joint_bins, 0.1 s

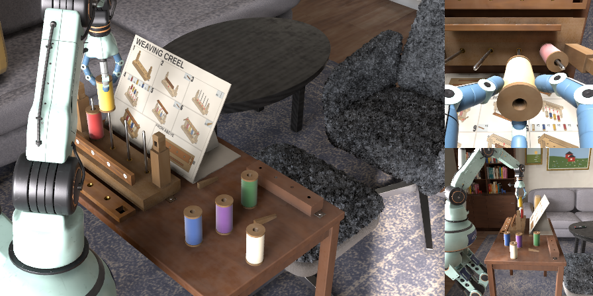R joints -46 28 84 -6 62 -12, 373 393 264, -1 1 -100, 48 88 0, 39, tips 0 -27 146, 25 14 146, -23 14 146. Torso joints 268. Base. Camera -518 -1058 1229, 55 60 -58, 74 -68 0

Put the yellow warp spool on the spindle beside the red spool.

128 129 129 128 126 128 43 128 128 128 128 128 128 128 128 128 128 128 128 128
